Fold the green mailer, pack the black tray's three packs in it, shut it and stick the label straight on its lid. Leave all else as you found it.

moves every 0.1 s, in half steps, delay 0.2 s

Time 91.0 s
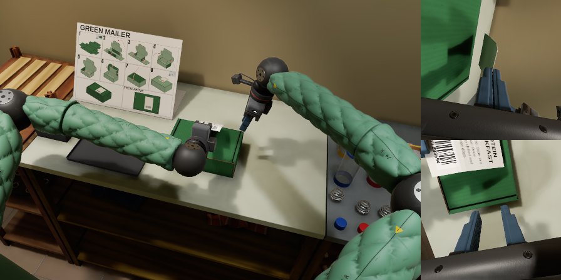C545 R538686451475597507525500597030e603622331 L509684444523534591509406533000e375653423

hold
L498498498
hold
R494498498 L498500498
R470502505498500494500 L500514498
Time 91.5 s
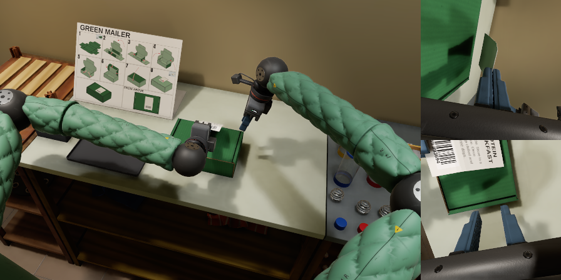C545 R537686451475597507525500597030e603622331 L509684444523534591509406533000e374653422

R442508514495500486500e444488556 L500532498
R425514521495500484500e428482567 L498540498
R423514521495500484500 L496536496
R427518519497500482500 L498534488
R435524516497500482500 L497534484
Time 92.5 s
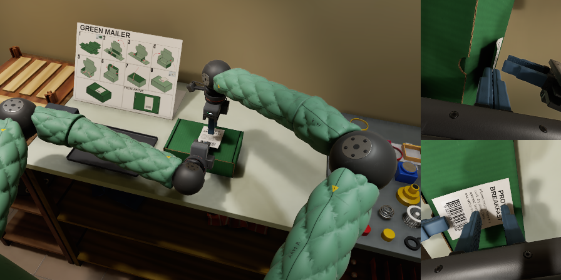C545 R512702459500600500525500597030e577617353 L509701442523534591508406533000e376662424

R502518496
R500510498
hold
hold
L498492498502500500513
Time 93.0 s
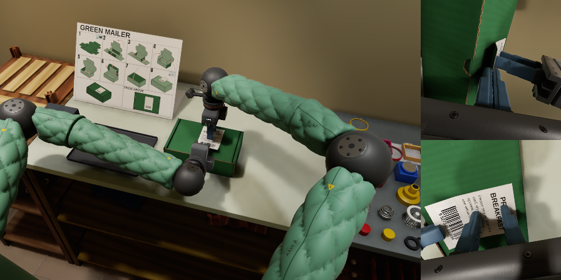C545 R512705459500600500525500597030e577618353 L509701442523535591509406534000e376662424

L498488498
hold
L494490490
L470476457496500500500
R500504498 L441458428490500502500
R500490496 L413448431482500505500e421476487
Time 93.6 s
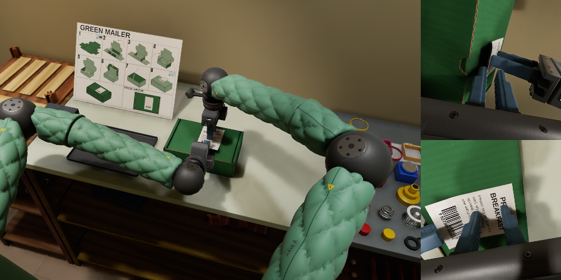C545 R512705459500600500525500597030e577618353 L507699440523535591509406534013e374661423

R498474490 L392444446474500507500e397468476
R491466472 L382442456472500507500e381472469
R486472454 L392448458474500507500e391478466
R488490450 L431466473482500505500
R490510456
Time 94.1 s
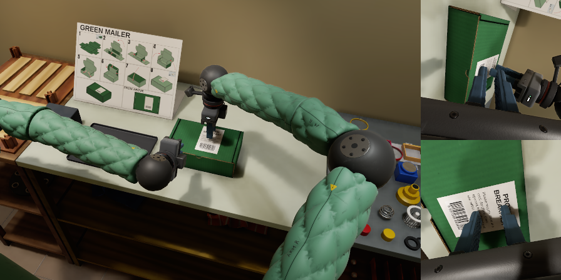C545 R511701455500600500526500597030e579615350 L482686425522553582513415551013e348652417

R497522474
R502524490 L504500500
R500522494
R500516496
R500508496
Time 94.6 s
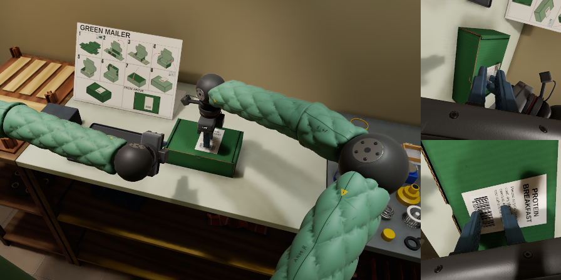C545 R510705448500600500525500597030e582615348 L476684423521558579514418556013e345652415

hold
hold
hold
hold
hold
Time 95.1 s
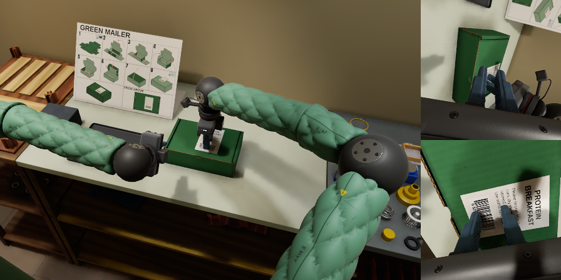C545 R510705448500600501525499597030e582615348 L476683423521557579514418556013e345652415

L502496498
hold
L502496498
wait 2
R506460494498500506530e506498496 L500492492500500500540
R516414489500500512500e521488475 L499490486500500500540
R539390482505500516500e542488456 L497486482502500500540
R561400472505500516500e556500446 L497488482502500500523
R575408467503500516500e562506442 L499488484
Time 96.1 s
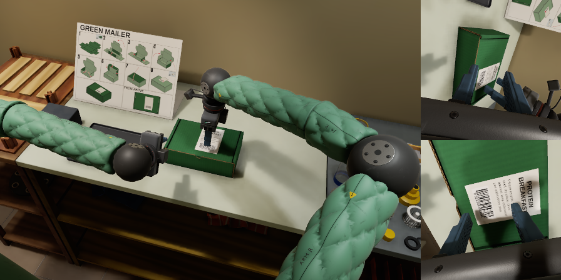C545 R512694447495600502525500597060e584613344 L476682422521557579514418556048e345651415

R571422469503500514500e554512448 L499490486
R547452482502500510500e533512473
R516482493
R498496500
hold
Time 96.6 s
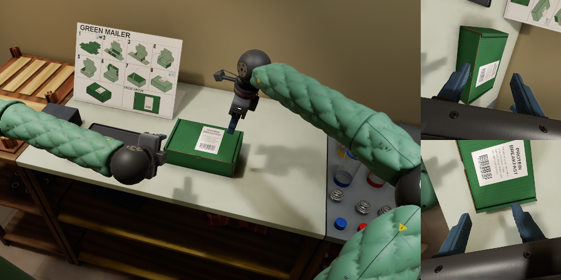C545 R527676441483598505525500597060e599612328 L475680419521557580514418555060e345649415

hold
hold
R500496496 L500496496
R498496496 L498496496
R498496496
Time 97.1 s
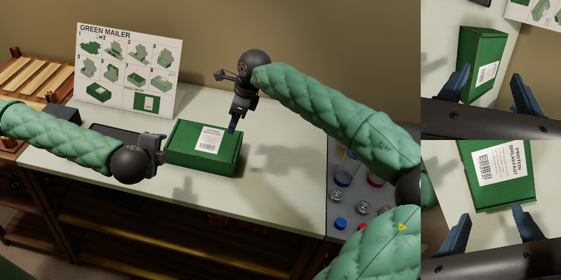C545 R527676441483598505525500597060e599612328 L475680419521557579514418555060e345649415

hold
hold
hold
hold
hold
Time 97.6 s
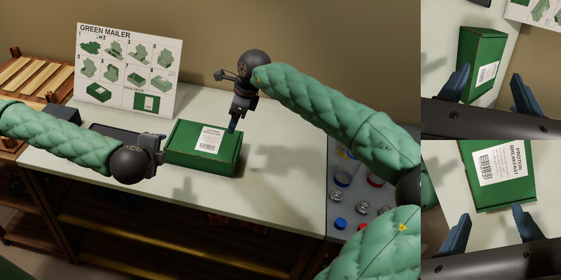C545 R527676440483598505525500597060e599611328 L475680419521557579514418555060e345649415

hold
hold
hold
hold
hold
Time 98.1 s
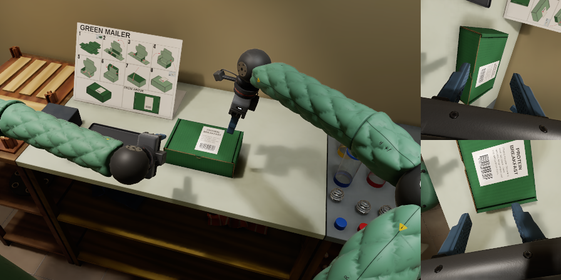C545 R527676440483598505525500597060e599611328 L475680419521557579514418555060e345649415

done
